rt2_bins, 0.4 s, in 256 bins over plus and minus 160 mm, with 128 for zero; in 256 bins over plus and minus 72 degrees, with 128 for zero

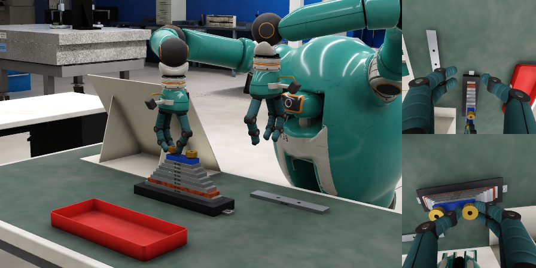R 539 -57 137, 0 0 -100, 9 -100 0, 18, tips 0 -18 145, 12 17 146, -12 18 147. L 475 192 200, 1 -1 -100, 98 18 1, 42, tips 0 30 146, 12 -29 147, -12 -29 147. Base. Camera 1454 1155 499, -62 -75 -21, -77 64 1

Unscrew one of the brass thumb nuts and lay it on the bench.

0 127 128 128 129 128 218 248 128 125 130 128 130 128 128 130 129 128 128 128 128 128 128 170 128 128 128 128 128 128 128 128 128 128 128 128
